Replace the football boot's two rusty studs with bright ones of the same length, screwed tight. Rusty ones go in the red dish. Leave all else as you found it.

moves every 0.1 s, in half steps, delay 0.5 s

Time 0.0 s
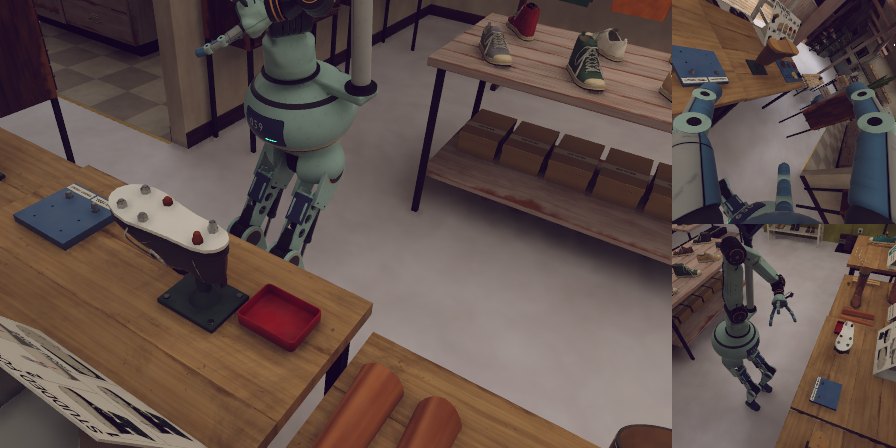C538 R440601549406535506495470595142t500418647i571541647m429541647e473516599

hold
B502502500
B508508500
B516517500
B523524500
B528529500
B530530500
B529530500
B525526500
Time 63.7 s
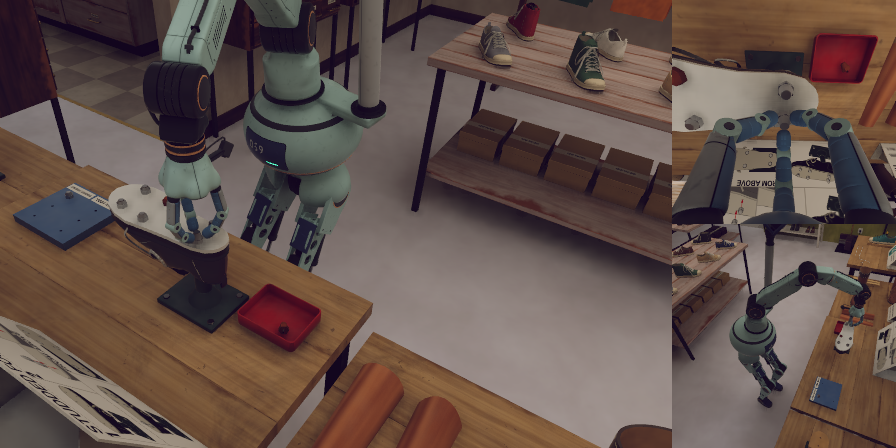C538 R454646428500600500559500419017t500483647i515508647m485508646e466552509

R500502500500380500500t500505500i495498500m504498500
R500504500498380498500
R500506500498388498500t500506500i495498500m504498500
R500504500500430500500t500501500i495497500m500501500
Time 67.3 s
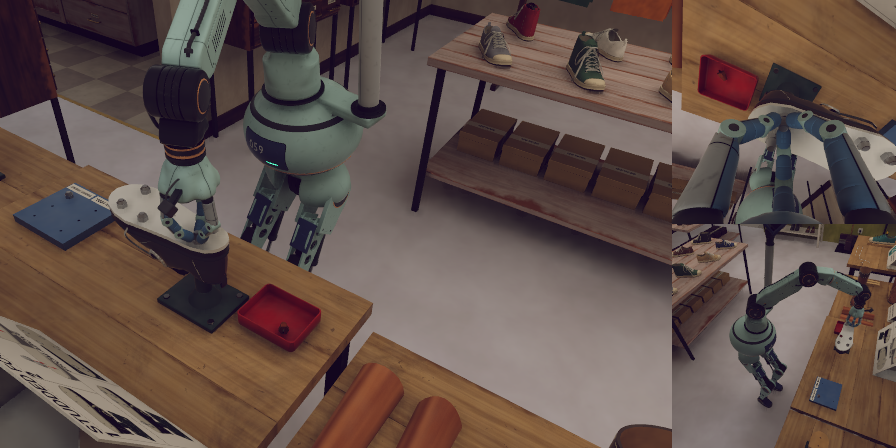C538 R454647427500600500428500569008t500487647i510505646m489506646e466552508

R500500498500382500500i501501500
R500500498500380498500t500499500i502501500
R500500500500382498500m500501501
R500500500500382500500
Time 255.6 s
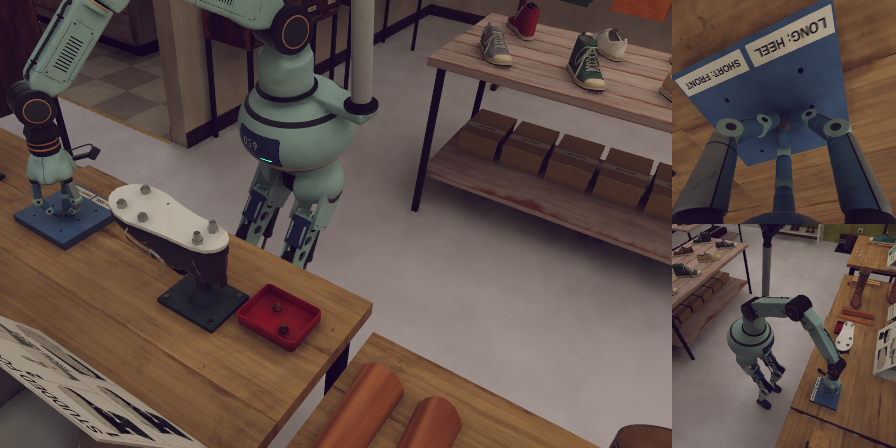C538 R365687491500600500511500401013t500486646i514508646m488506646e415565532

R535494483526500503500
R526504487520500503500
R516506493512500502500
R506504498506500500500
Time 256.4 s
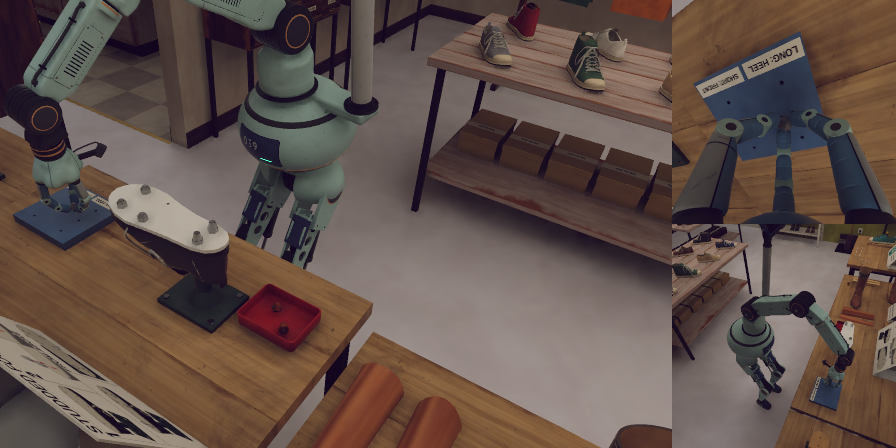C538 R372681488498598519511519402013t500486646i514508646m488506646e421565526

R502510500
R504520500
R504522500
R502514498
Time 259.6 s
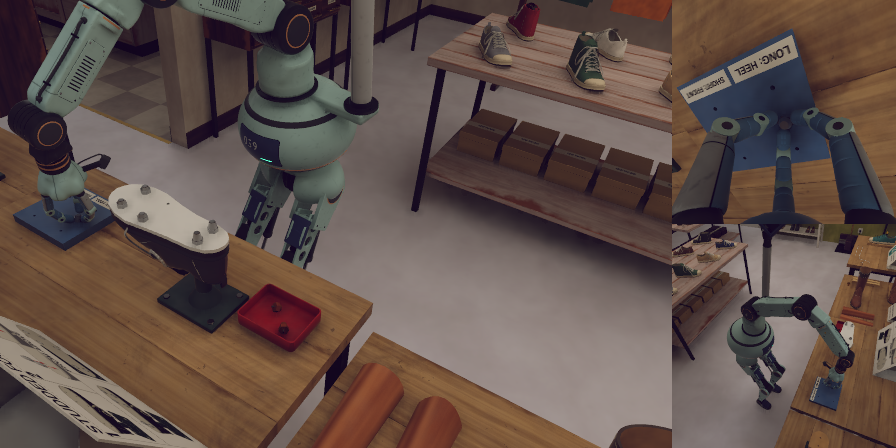C538 R373687487498598521511521403020t500482646i517509646m485508647e421569523

Rm499501500
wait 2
R500496500
R500488498
R500478496
R502470494498498500500
R502464498490500500500
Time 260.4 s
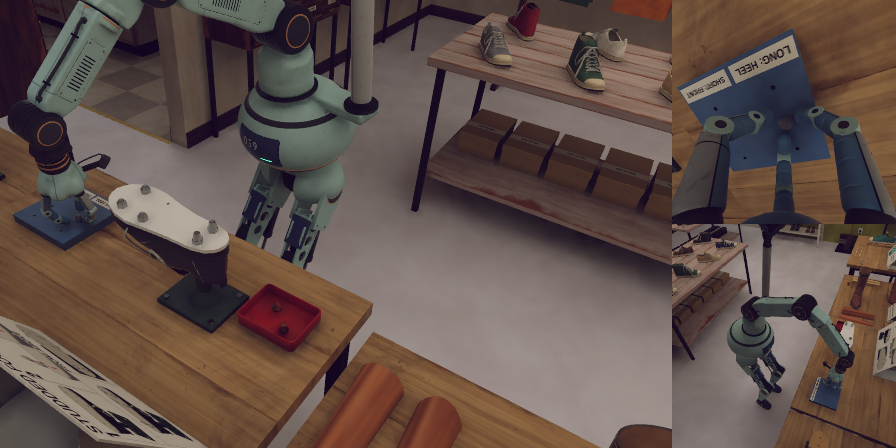C538 R373687487498598521511521403030t500477646i520511647m480512646e421569523

R500462502480500497500
R498470506476500495500
R500478506478500495500
R500488506484500497500
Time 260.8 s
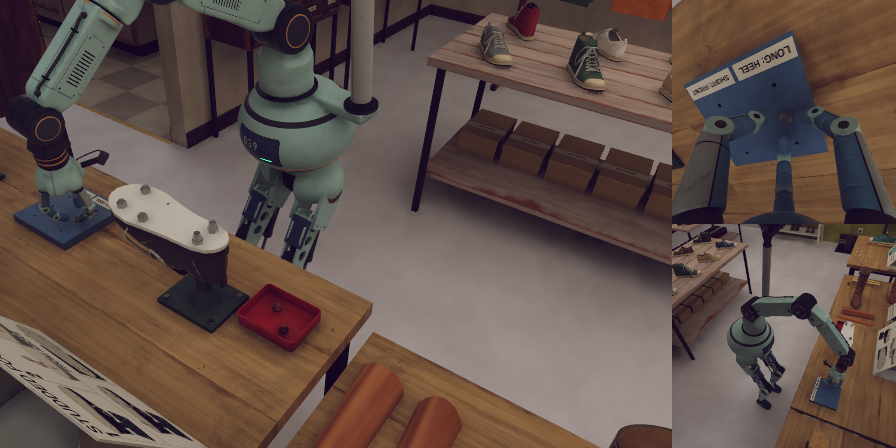C538 R373684486498598520511521403030t500477646i520511647m479512646e421568523

R500492504490500500500
hold
hold
hold
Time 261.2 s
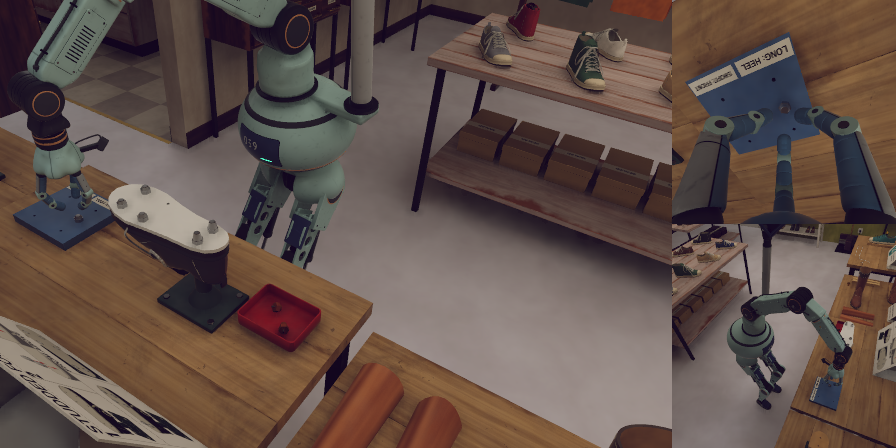C538 R373677487499600507511507401030t500477646i520511647m479512646e422559529

hold
hold
R500508500498502498500
R500520500498504498500
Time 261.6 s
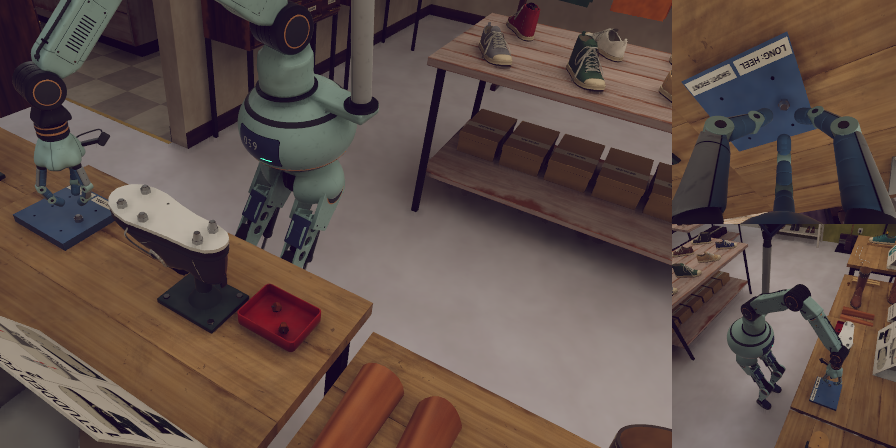C538 R373675487499600500511500401030t500477646i520511647m479512646e423555532

R500534500500506500500
R500542500500506500500
R500542498
R500536500
R500526500
R500516500
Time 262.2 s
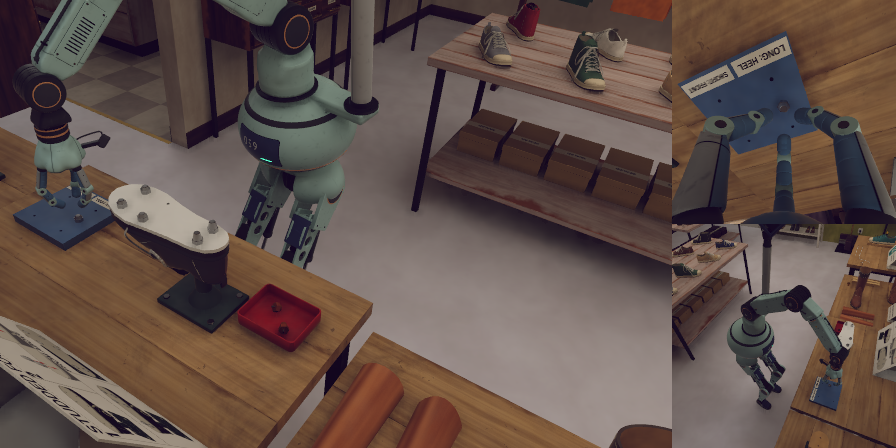C538 R373677487500600500510500400030t500477646i520511647m479512646e422557532

hold
hold
R500502500
hold
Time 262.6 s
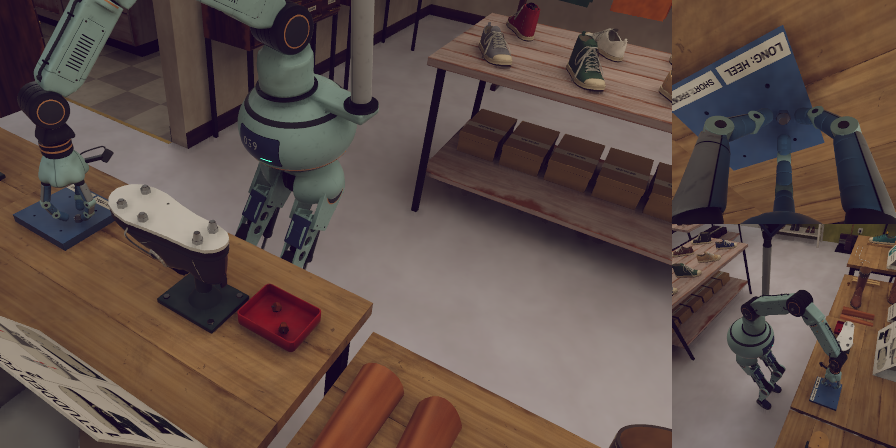C538 R374686487501600500507500400030t500477646i520511647m479512646e419562529

R500504500i501501500
R500506500m500499500
R500508500t500504500i496498500m503498500
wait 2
Rt500504500i496498500m503498500
Rt500504500i496498500
Rm503498500
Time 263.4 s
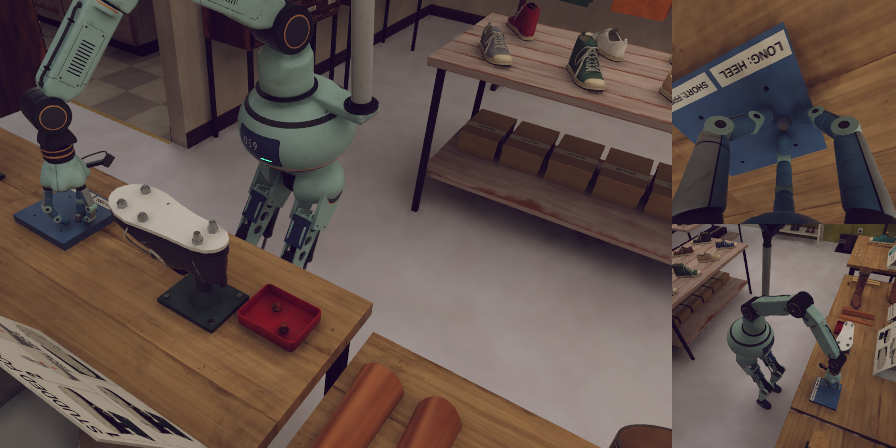C538 R373688487500600500507500400030t500477646i520511646m480512646e419563529

Rt500504500i496498500m504498500
Ri496498500
Rt500499500i501500500m504498500
Rt500501499i498499499m502500499
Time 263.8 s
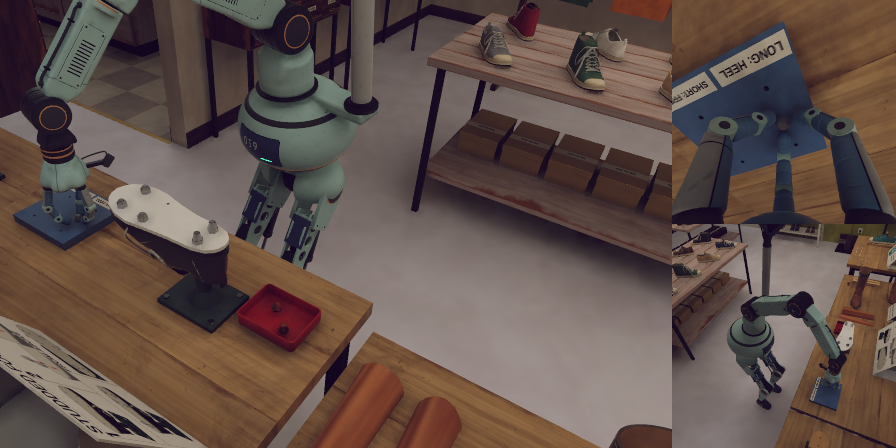C538 R373688487500600500507500400023t500481646i516509646m481511646e419563529

Rt500504498i494496497m506498497
R502508502t500506498i493496497
R500504502
R500502500t500504499m504498499
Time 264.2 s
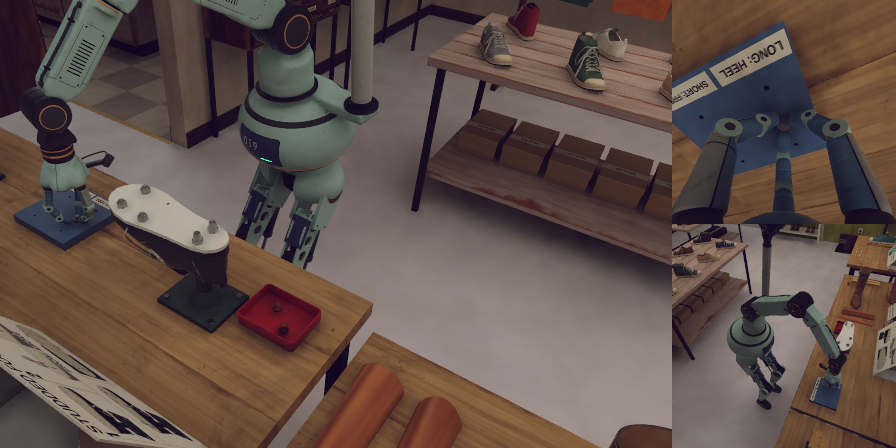C538 R373688487500600499507499400017t500485646i513507647m483509647e419563529

R500500500t500503499
Ri495495497
Ri496496498m503498499
Rt500502499i497497498m501499499
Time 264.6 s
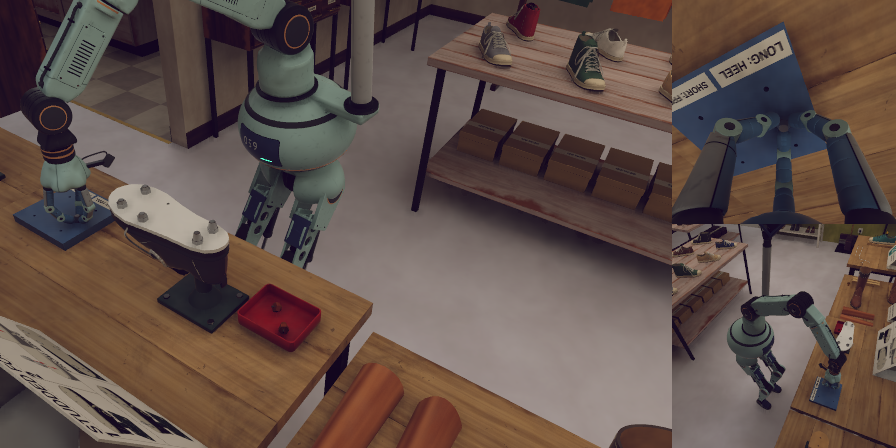C538 R373688487500600500507500400013t500486645i511508646m486508645e419563529

hold
hold
R500496500i497496498m502499499
R500494500
R500492500
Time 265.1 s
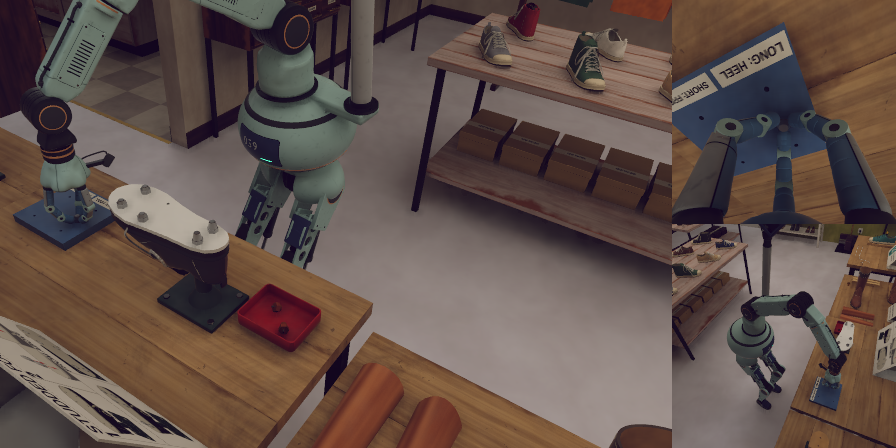C538 R373688487500600500507500400013t500486646i512507646m486508645e419563529

R500492500
R500494500
hold
hold
hold
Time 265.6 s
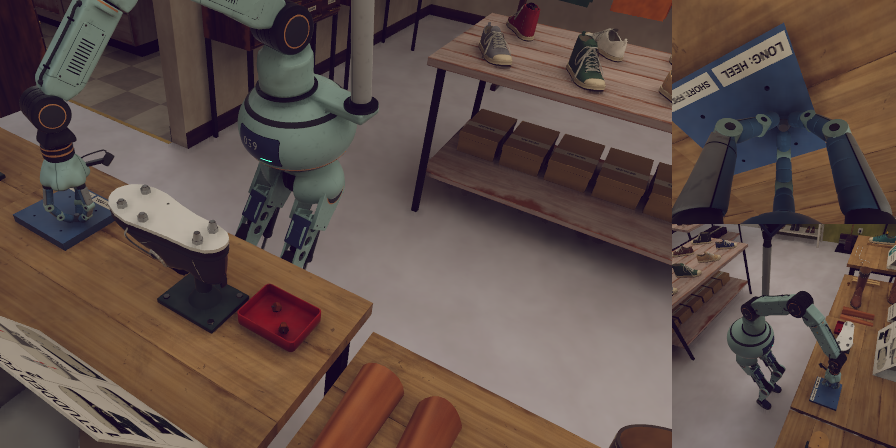C538 R373687487500600500507500400014t500485646i512507646m486508645e419563529

R500490500
R500478500500498500500
R500460500500492500500
R500444500500486500500
R500422500500472500500
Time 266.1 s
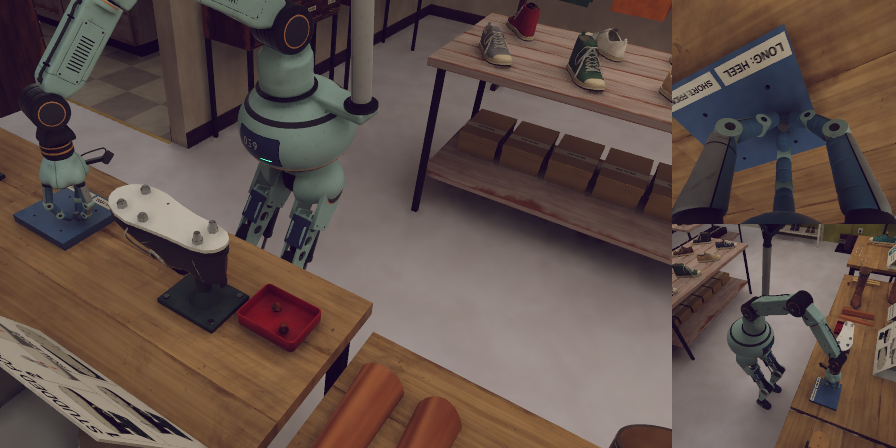C538 R373686487500600500507500400014t500485646i512507646m486508645e419562529

R500406502500458500500
R500392500500444500500
R504392498500434498500t500503499m503498499
R514400493500426498500t500504498i496496497m503497498
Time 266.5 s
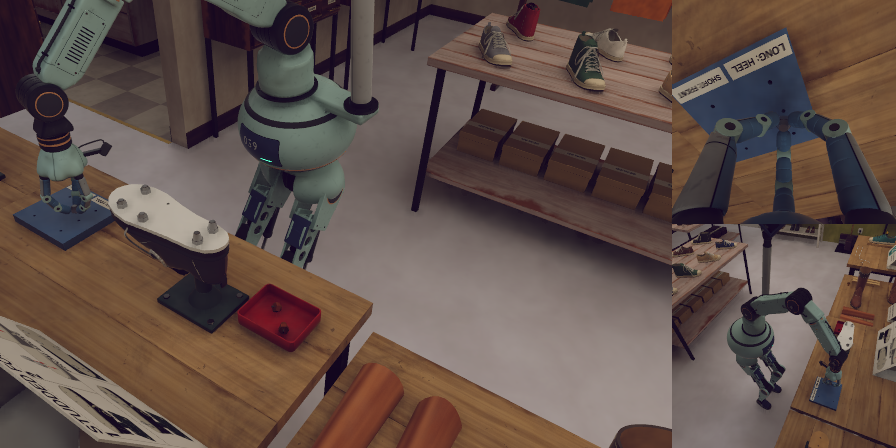C538 R373680487500600500511500401014t500485646i512507646m486508645e421559531

R526412487500424500500i495495497m504497498
R543426480500424500500t500505498
R555440472500424500500
R567454464500422500500
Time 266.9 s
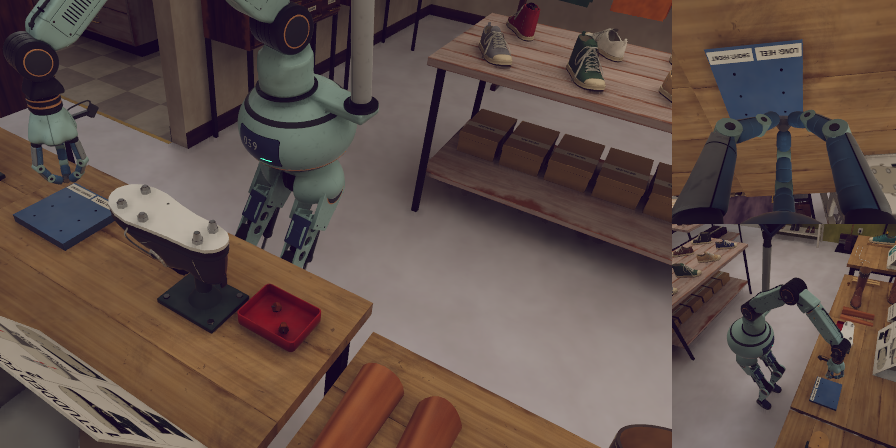C538 R373658487500600499544499410014t500485646i512507646m486508645e426548536

R575466461500422500500
R582474459500424498500
R586480457500424498500
R588486453498424500500
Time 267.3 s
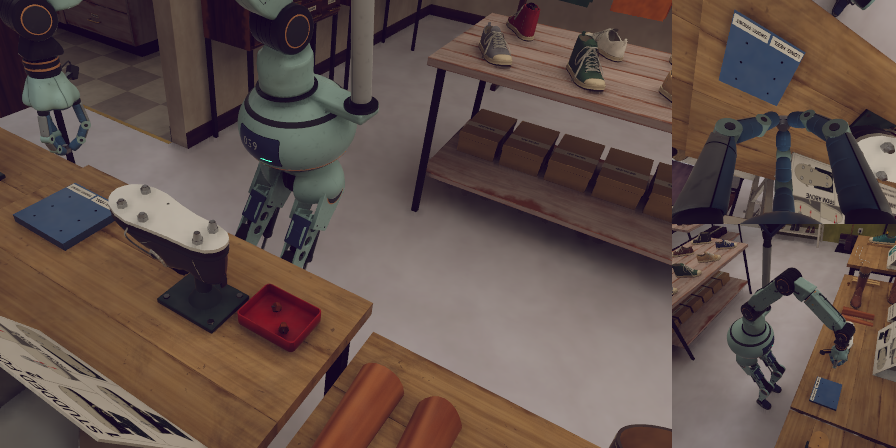C538 R380640483500600499586500449013t500485646i512506646m487507645e434540540

R590490451498424500500
R590496453500428498500
R586502457500434498500
R577510461500442500500
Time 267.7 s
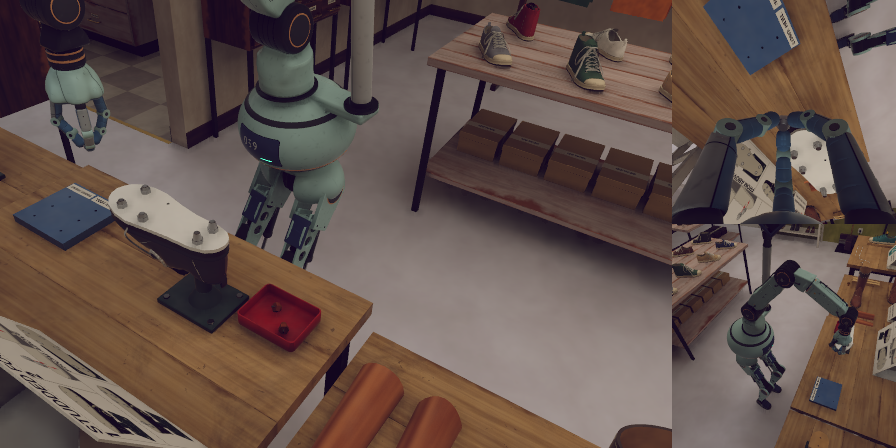C538 R397633474500600500600500504013t500485646i512506646m487507645e443535540

R567516464498448500500
R557524470498456498500
R545528478500466498500
R533528483500476500500t500504498i497496499m502498499
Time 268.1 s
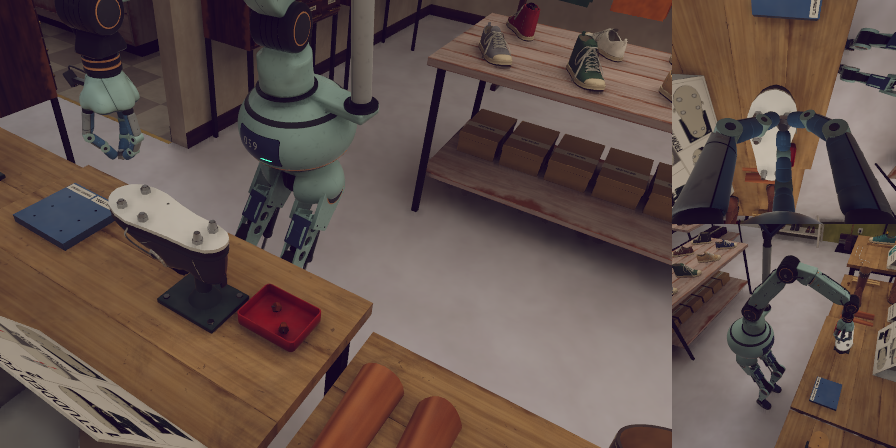C538 R416631464500600500583500556013t500485646i512506646m487507645e450534537

R520528489498484500500i498497499m501499499
R512522492498490500500
R506514496500494498500
R502506498t500503499
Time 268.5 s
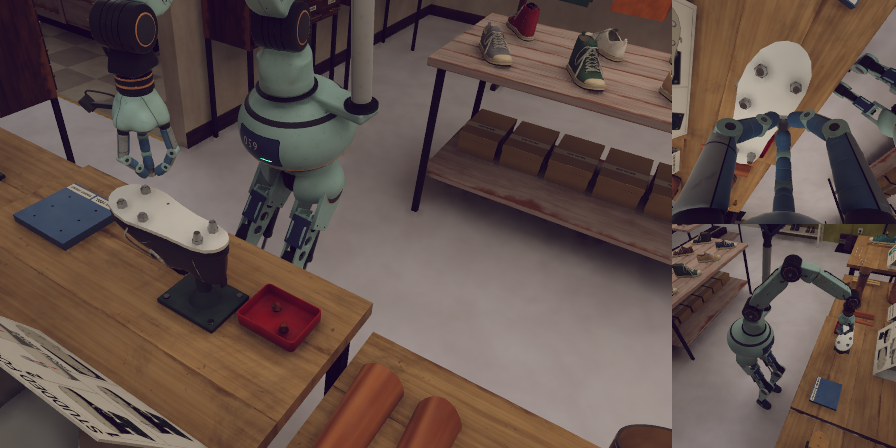C538 R430635456500600500557500582013t500485646i512506646m487507645e455535532

R500502500
hold
hold
hold
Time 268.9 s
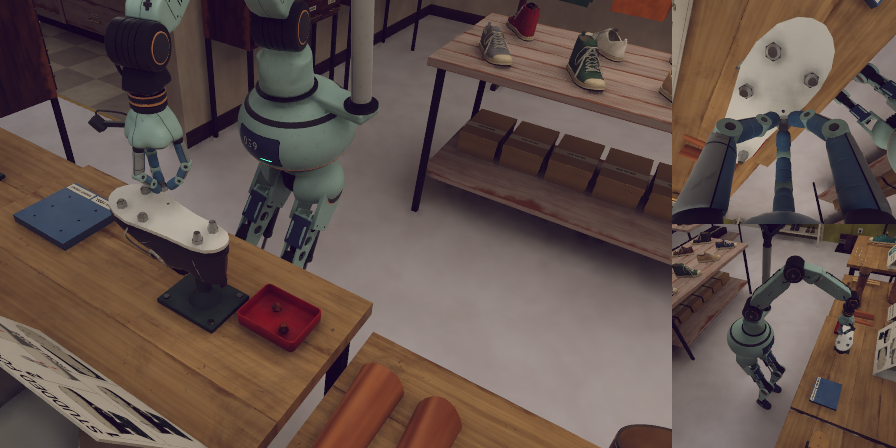C538 R434641454500600500547500588013t500486646i512506646m486507645e456537529

R502512500500500502500
R506522502
R504524500500500502500
R500518500
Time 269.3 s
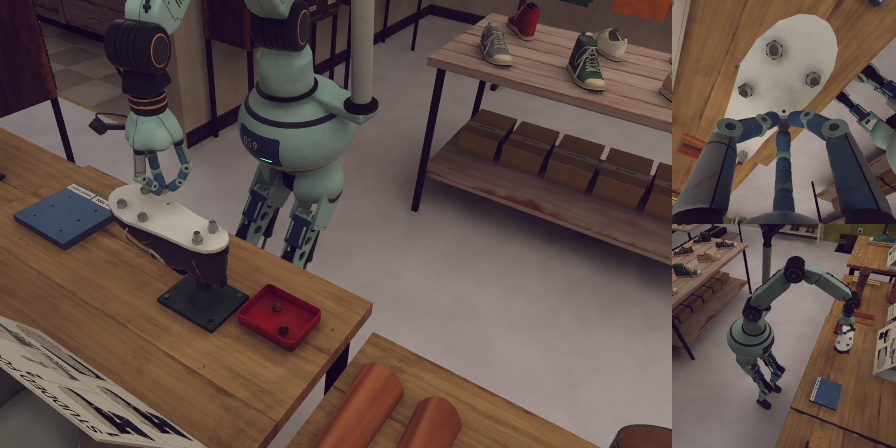C538 R434641454501600500546500589014t500485646i512506646m486507645e456538528

R500514500
R500512500
R500510500
R500508500
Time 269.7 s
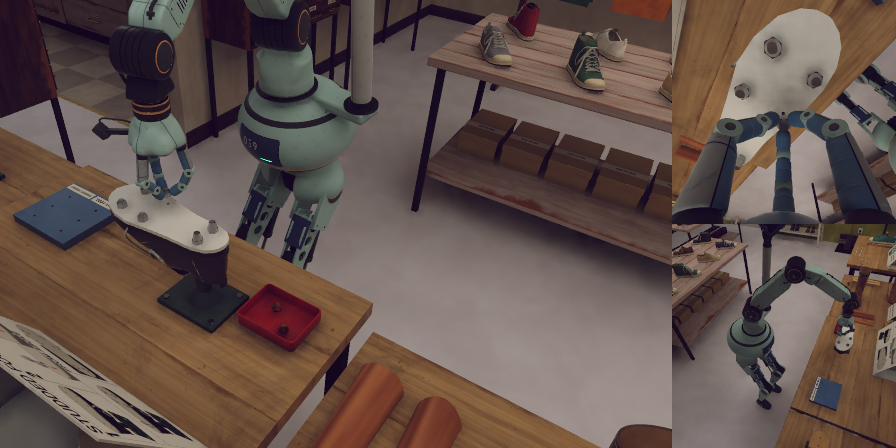C538 R435644454500600500546500589013t500485646i512506646m486507645e456538528

Ri496498498m501500500
Rt500504498i496497498m501499500
Ri495497498m502499500
Rt500505498m503498499
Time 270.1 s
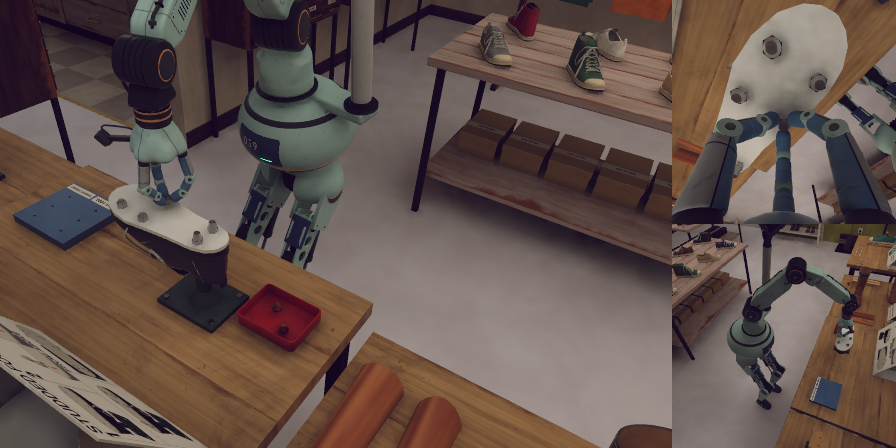C538 R435647454499600500546500589013t500486646i512506646m486507645e456539526

R500504500500508500500i494497497
R500504500500550500500
R500504500500594500500
R500504500500614500500
R500504500500620500500
R500504500500620500500
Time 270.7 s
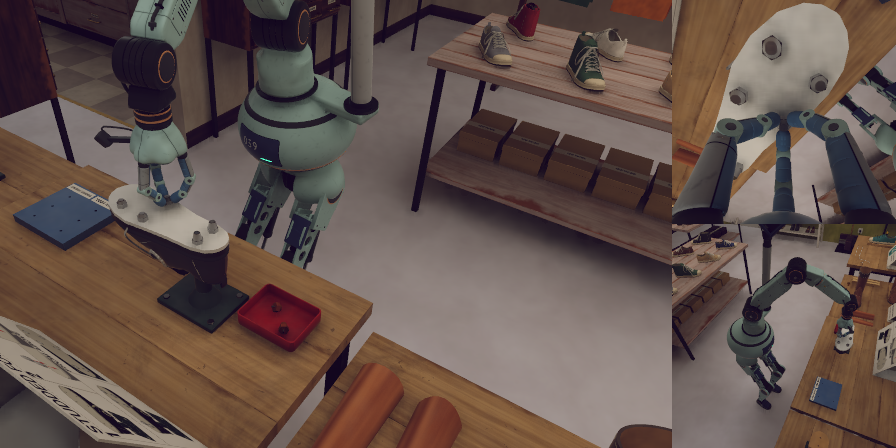C538 R435648454499600500547501588012t500486646i512506646m487507645e456540526

R500504500500620500500
R500504498500620500500
R500504498500622500500
R500504498500620500500
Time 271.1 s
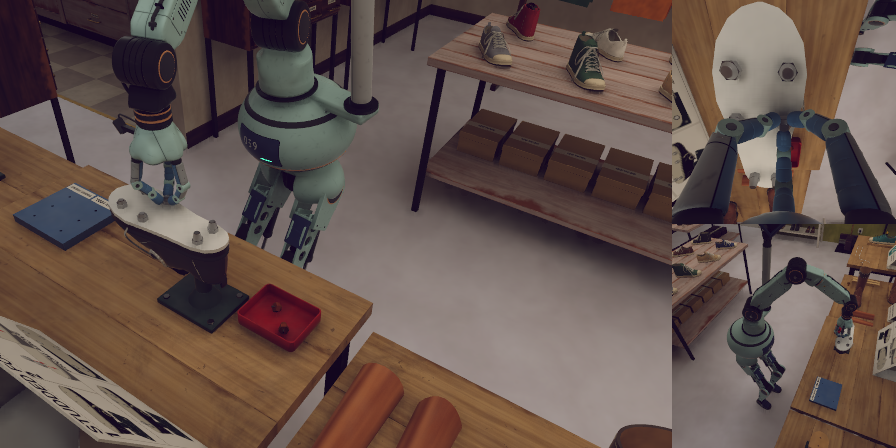C538 R435648454499600499592501539012t500487646i512506646m487507645e456540526

R498504498500620500500
R498504498500620500500
R498504498500620500500
R498504500500622500500
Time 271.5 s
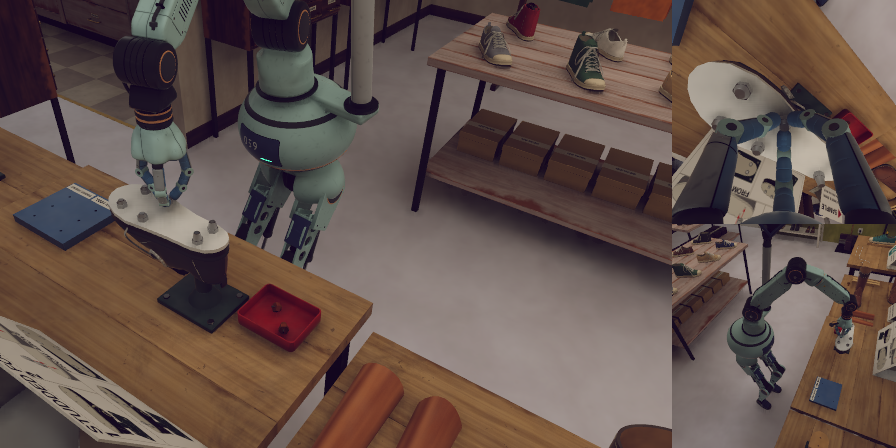C538 R435648454499600499588500452012t500487646i513506646m487507645e456540526

R498504500500620500500t501504498i493499497
R498504500500622500500
R496504500500620500500
R496504500500620500500
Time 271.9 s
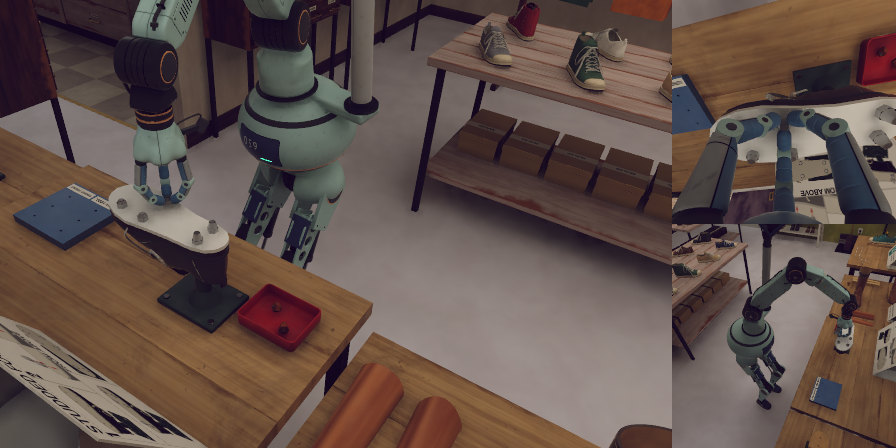C538 R435648454499600500517500402012t500487646i513505646m488507644e456540526

R496504500500622500500
R498504502500620500500
R498504502500622500500
R498504502500622500500
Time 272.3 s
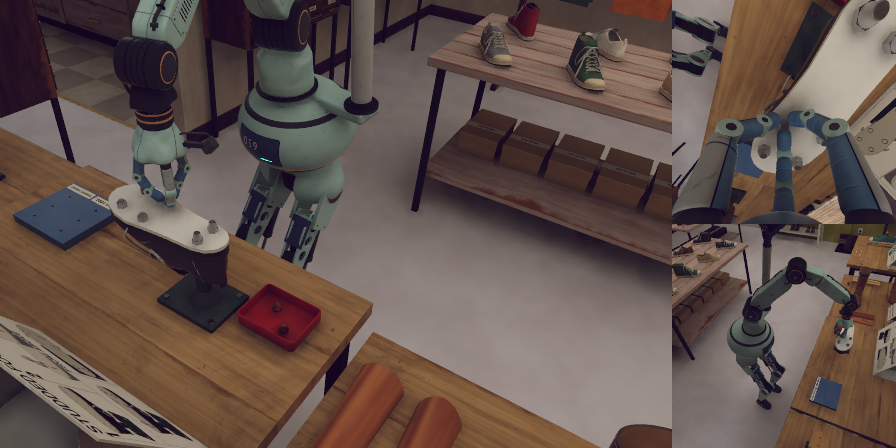C538 R436648454499600500434499424012t500487646i513506646m488507644e456540526

R498504502500620500500
R498504502500620500500
R498504502500614500500
R498504502502572502500
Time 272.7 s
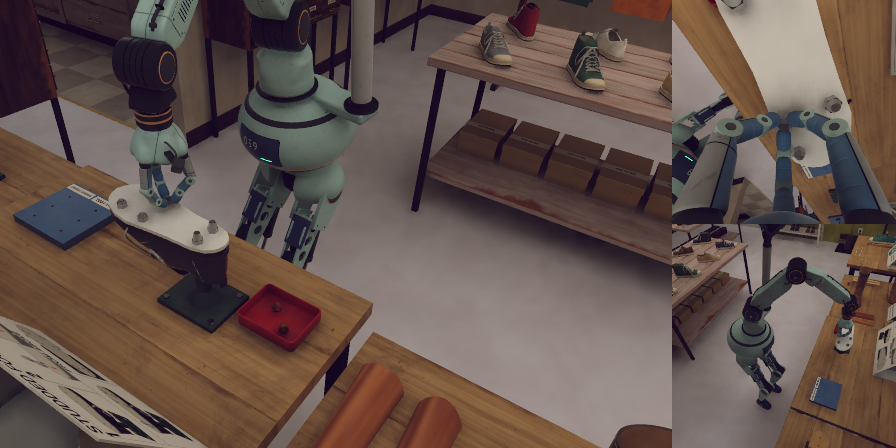C538 R435648454500600500400500504012t500486646i513506646m488507644e456540526

R500504502502526500500
hold
R500504502500500500500
hold
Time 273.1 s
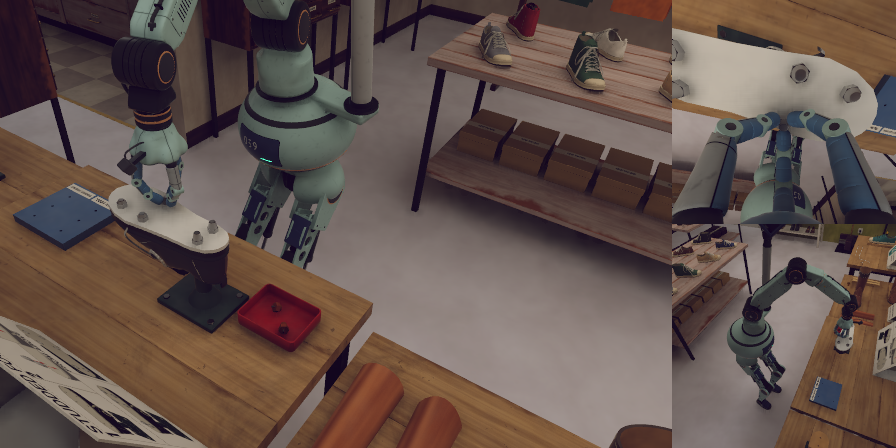C538 R435648454500600499441501581012t500486646i512506646m487507644e456540526

hold
R500500500
hold
hold
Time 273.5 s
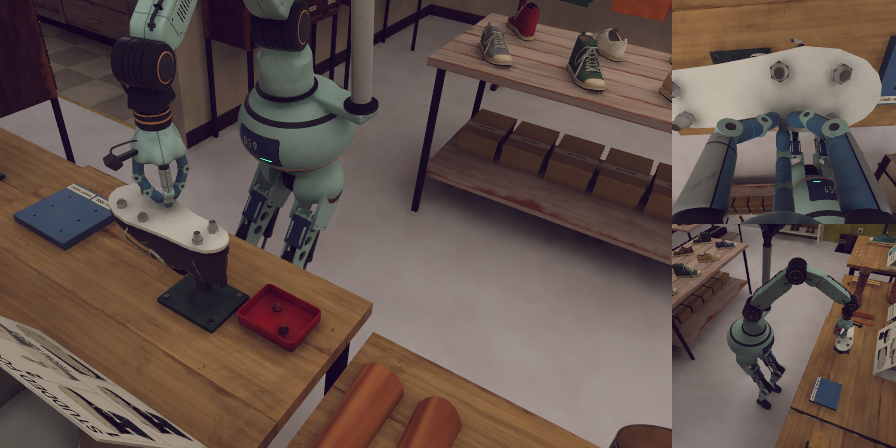C538 R435648454500600500459500591012t500486646i512506645m487507644e456540526

hold
R500500500
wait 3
Rt501503499i496499499m501499500
Rt500501500i499500500
Rt500499500i501501500m499501500
Rt500497500i503502500m497502500
Rt500496500i504502500m496502500
hold
Rt500496500i503502500m499501500
Ri503502500m499501501
R500500500500488500500t500497500m499501501
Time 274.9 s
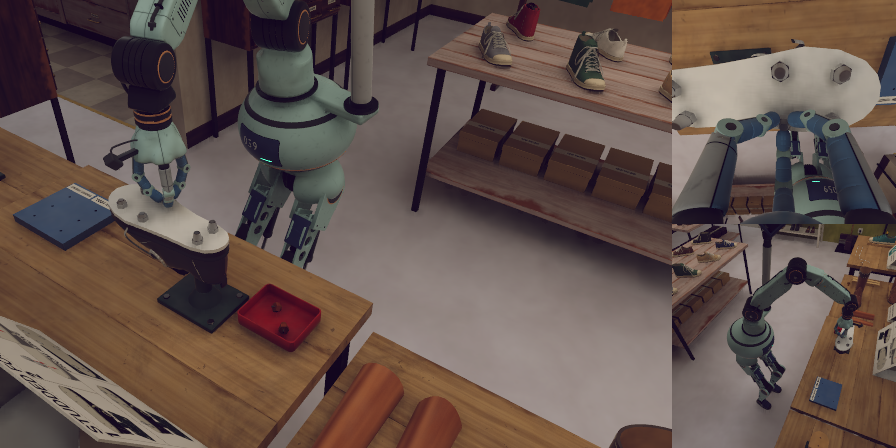C538 R435647453500600500459500591014t500485646i513507646m486507645e456540526

R500502500500446500500m499501501
R502506502500404500500i501501501m499501501
R502504502500384500500
R500502500500380500500
